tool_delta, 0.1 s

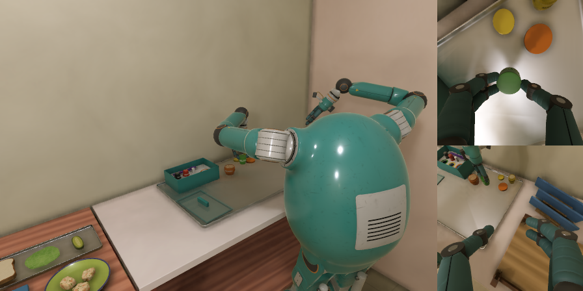R 443 433 1441, -58 77 26, 41 0 91, 53, tips 0 -36 145, 12 34 147, -12 35 147. L 93 611 1453, 0 100 2, 100 0 10, 33, tips 0 25 144, 12 -25 146, -12 -25 146. Base. Camera 689, -2 35 94, 100 6 0

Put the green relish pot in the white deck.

R500500501500500500499t500501500i500500500m500499500 L500500498500500500485t500472488i500524492m500523492 B500500500
